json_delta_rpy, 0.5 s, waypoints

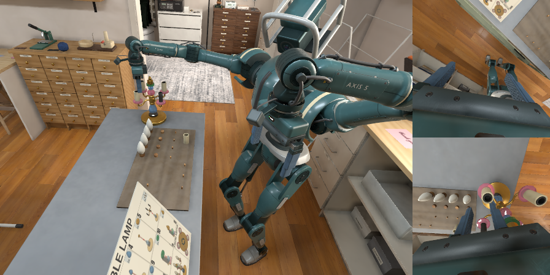R 545 -430 228, 1 0 -100, -13 -99 -1, 37. L 370 348 401, 0 0 -100, 0 -100 0, 110. Base. Camera 688 653 763, -34 -71 -62, -92 40 5

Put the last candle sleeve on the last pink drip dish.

{"right": {"position": {"x": -79.8, "y": 107.1, "z": -49.3}, "rotation": {"roll": 0.0, "pitch": 0.3, "yaw": -6.9}}, "left": {"position": {"x": -0.2, "y": -0.1, "z": 0.2}}, "base": {"forward": 0.0, "left": 0.1, "turn_left": 0.0}}
